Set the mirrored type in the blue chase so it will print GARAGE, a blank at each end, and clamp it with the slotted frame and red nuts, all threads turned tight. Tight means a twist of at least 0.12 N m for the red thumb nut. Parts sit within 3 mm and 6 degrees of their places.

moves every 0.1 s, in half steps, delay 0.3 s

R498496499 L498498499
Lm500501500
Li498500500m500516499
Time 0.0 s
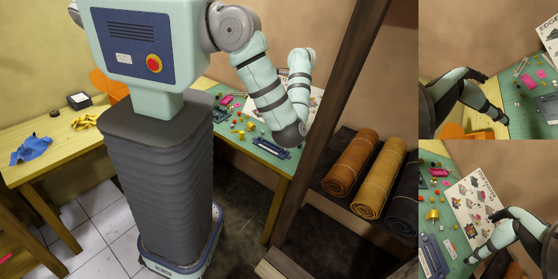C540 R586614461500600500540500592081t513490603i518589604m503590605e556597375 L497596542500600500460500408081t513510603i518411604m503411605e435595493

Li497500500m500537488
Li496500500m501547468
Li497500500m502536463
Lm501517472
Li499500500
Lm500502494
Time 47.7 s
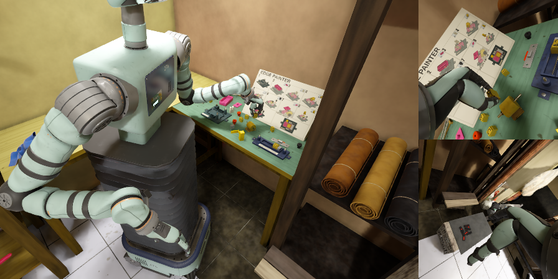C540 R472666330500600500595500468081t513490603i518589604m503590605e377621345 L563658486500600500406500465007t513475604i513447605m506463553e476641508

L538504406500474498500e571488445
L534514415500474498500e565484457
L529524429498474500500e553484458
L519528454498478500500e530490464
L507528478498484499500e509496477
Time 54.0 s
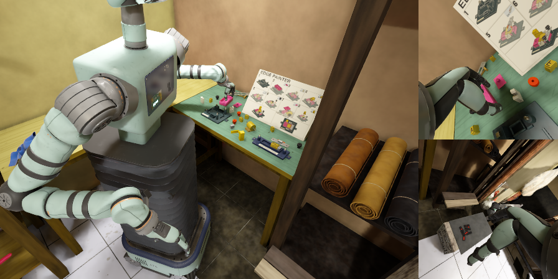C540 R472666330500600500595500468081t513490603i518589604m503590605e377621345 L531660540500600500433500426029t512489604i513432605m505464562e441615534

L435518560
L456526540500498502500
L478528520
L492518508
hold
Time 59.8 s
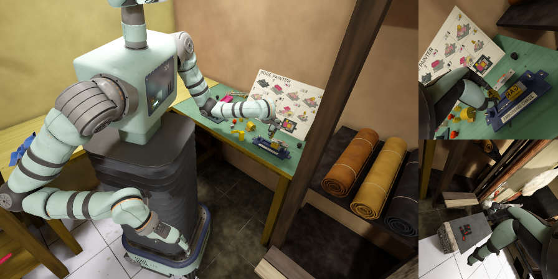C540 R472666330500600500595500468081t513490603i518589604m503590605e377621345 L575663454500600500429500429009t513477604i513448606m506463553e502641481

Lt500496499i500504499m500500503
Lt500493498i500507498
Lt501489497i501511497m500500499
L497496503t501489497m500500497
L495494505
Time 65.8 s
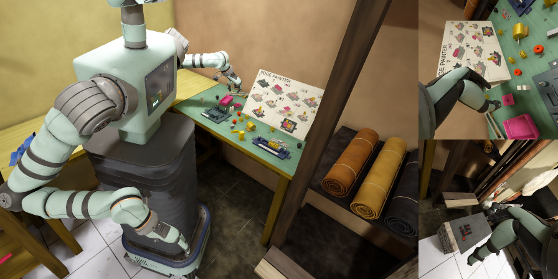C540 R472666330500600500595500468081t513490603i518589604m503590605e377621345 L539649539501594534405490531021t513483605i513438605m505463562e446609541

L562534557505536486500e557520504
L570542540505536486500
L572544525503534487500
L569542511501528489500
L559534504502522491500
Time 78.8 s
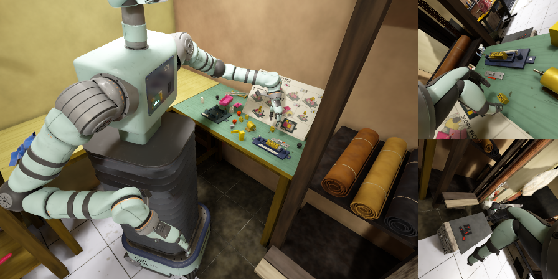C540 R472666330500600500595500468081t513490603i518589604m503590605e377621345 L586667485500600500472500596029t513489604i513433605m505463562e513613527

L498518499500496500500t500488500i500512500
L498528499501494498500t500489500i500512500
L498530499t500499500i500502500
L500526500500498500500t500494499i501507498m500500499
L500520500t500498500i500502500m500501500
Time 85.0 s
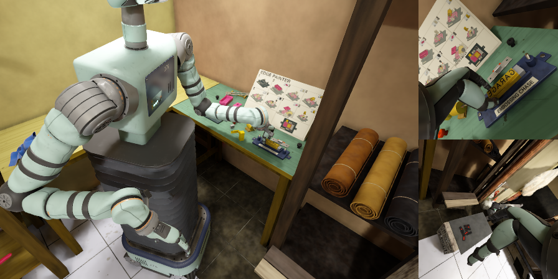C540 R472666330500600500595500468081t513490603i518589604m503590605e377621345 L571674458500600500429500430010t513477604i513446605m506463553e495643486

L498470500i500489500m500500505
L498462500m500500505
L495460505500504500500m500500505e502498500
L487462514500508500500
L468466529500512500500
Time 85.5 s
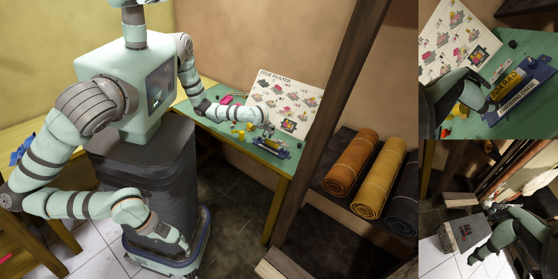C540 R472666330500600500595500468081t513490603i518589604m503590605e377621345 L571670457500600499429500430026t513487604i513434605m506463557e495644483

L452470545500516500500
L441476558500516500500e444502564
L432486567502516501500e437496578
L430494567502516501500e429486586
L430498567500516500500e425474593
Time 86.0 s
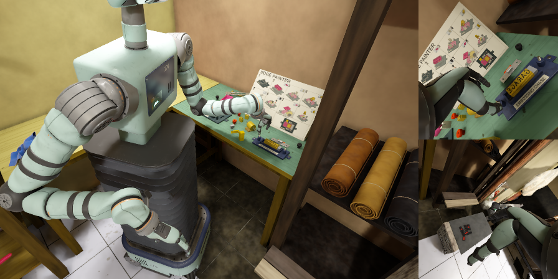C540 R472666330500600500595500468081t513490603i518589604m503590605e377621345 L565662463500600499422500437028t513489604i513433605m506464562e489644489

L430502567500516500500m500500501e422458600
L432506567500516502500e422444600
L439514559500516502500e429432592
L447522551500516502500
L465526534500514500500
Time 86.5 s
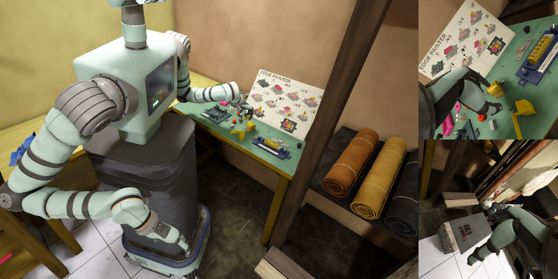C540 R472666330500600500595500468081t513490603i518589604m503590605e377621345 L546660482501600500413501450028t513489604i513433605m506464562e469638515

L483526515500510500500
L495516505
hold
hold
hold
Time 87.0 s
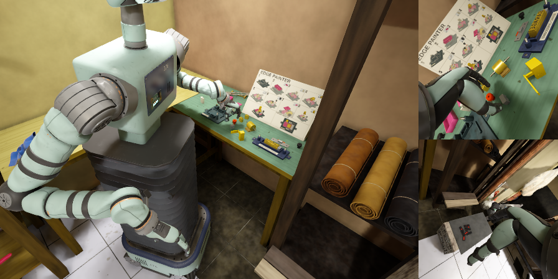C540 R472666330500600500595500468081t513490603i518589604m503590605e377621345 L533667493500600500407500463029t513489604i513433605m506464563e455623533

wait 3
L502498500
hold
hold
L500510498500502500500t500497500i500503500
L500522498t500492500i500508500
L500528500t500488500i500512500
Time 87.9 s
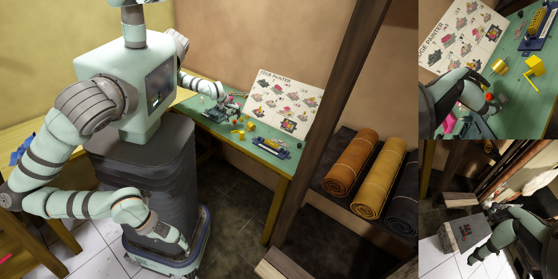C540 R472666330500600500595500468081t513490603i518589604m503590605e377621345 L534667493500600500407500463029t513489604i513433605m506464563e455623533

L502532500t500489500i500511500
L500528500t500498500i500502500
L500520500t500496499i500504499m500500499
L500510500500502500500t500501500i500501500m499500500e505496505
Lt500498500i500503500
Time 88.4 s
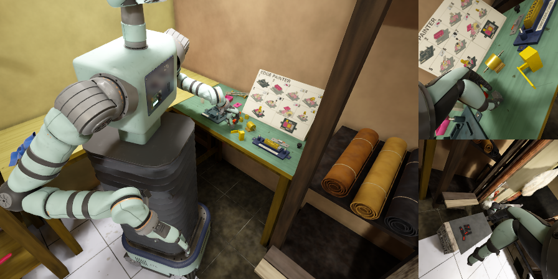C540 R472666330500600500595500468081t513490603i518589604m503590605e377621345 L534675493500600500407500463012t513478604i513444605m506464563e455624532

Lt500498501
Lt500497500
Li500503499
Lt501491497i501510497m500500498
Lt501486496i502515495m501500497
L500494500
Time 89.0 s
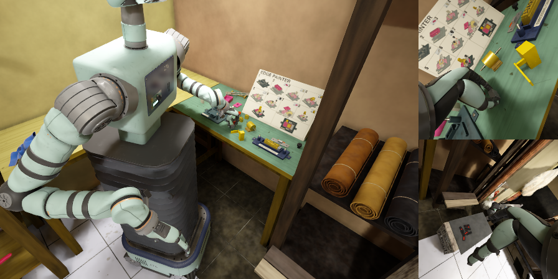C540 R472666330500600500595500468081t513490603i518589604m503590605e377621345 L534677493500600500407500464010t513477604i513445605m505464562e455623532

L500478500t501486495i502515495m500500497
L503460497500498500500t501485495m500500497
L512438489500494500500
L525424475500490500500m500500497e531536469
L543434458500484500500e558562438
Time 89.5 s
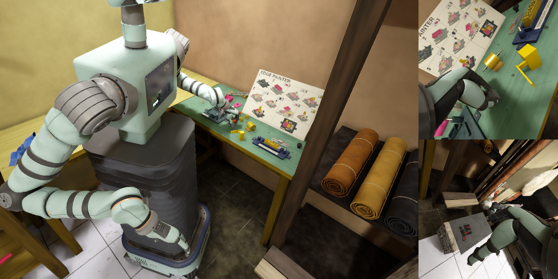C540 R472666330500600500595500468081t513490603i518589604m503590605e377621345 L534673493500600500407500464007t513475604i513448605m505464558e455623532

L561452441500482500500e579580404
L572472432500480500500m500500498e588574385
L575488429500480500500e588554383
L574496427502480500500e584534392
L571504428502480500500m500499499e579516404
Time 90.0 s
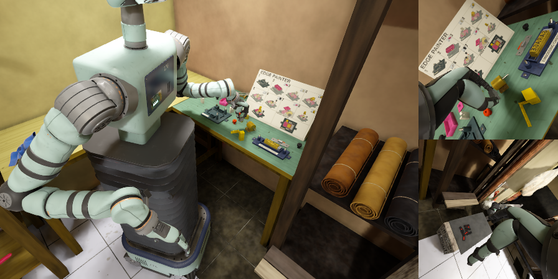C540 R472666330500600500595500468081t513490603i518589604m503590605e377621345 L545658482500600499412500452007t512475604i513447605m505464555e467636519

L566514436500480500500e567504421
L556526444500482498500
L537532466500484498500
L517530487500486498500
L503518497
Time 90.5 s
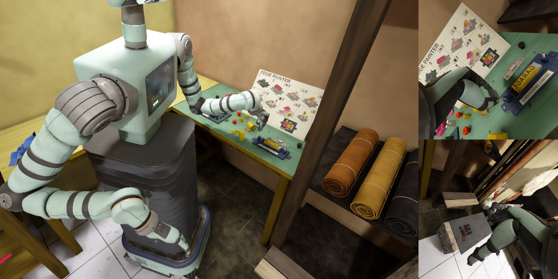C540 R472666330500600500595500468081t513490603i518589604m503590605e377621345 L567662461499600500424500435008t512475604i513447605m506463553e492644487

hold
hold
hold
hold
hold
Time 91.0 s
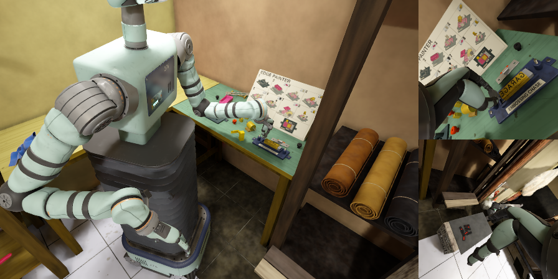C540 R472666330500600500595500468081t513490603i518589604m503590605e377621345 L569666459500600500428500430008t512475604i513447605m506463553e494644485

hold
L497496505
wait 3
L497504503500498500500
L495510505500496502500
L497514505
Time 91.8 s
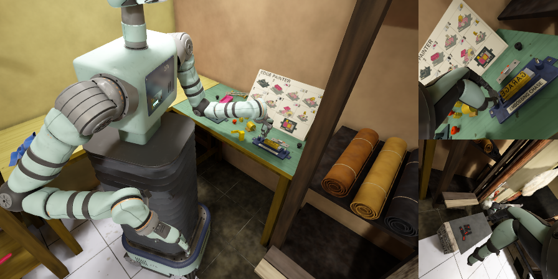C540 R472666330500600500595500468081t513490603i518589604m503590605e377621345 L569666460500600500428500430008t512475604i513447605m506463553e493644485

L499514502
L500510500
L501506498
L501502498
L501500498
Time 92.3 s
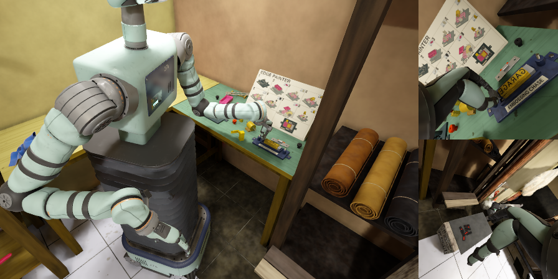C540 R472666330500600500595500468081t513490603i518589604m503590605e377621345 L568669460499600500430500429008t512475604i513447605m506463553e493644486

L500502500
L498506500
L498508500e503498512
L500508502
L500506502
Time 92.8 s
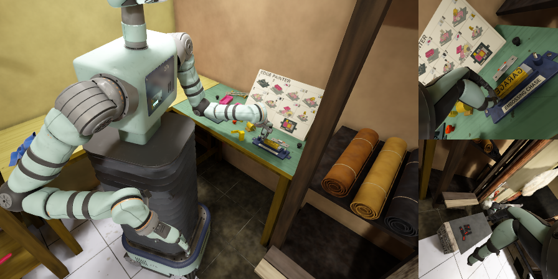C540 R472666330500600500595500468081t513490603i518589604m503590605e377621345 L569671460499600500430500429008t512475604i513447605m506463553e493644486

L498502500
hold
hold
Lt502486496i502511496
Lt501491498i502508498m500501502
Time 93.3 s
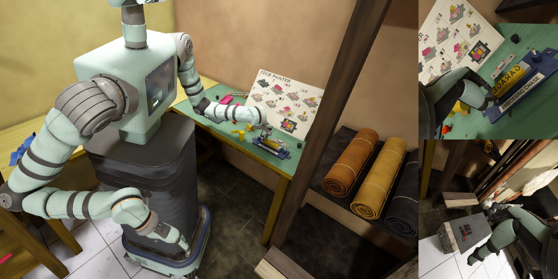C540 R472666330500600500595500468081t513490603i518589604m503590605e377621345 L569674460499600500430500429008t512475604i513447605m506463553e494643487

Lt500505502i501494502m499502517
Lt500522502i502477502m498487541
Lt499529500i503470500m499455548
Lt500530498i505473498m500451535
Li505484497m501459512
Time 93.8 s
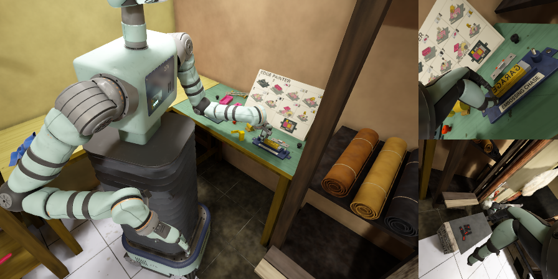C540 R472666330500600500595500468081t513490603i518589604m503590605e377621345 L569674460499600500430500429010t512477605i514444606m505466563e494643487

Lt501510498i504492498
Lm501491499
hold
Lt500498501i500505501m501504500
L499490502t500492501i500511501m500511500
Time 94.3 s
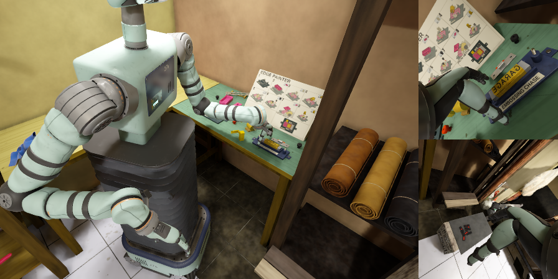C540 R472666330500600500595500468081t513490603i518589604m503590605e377621345 L569674460499600500430500429081t513510603i520411604m505414605e494643487

L499482502t500488501i500514501m500512500
L500468500t500488501i500510500m500506500
L499456502i500504500m500505500
L493452514500496500500t500503500i500499500m500501500
L485454531500492500500t500500499i500502500m500505500
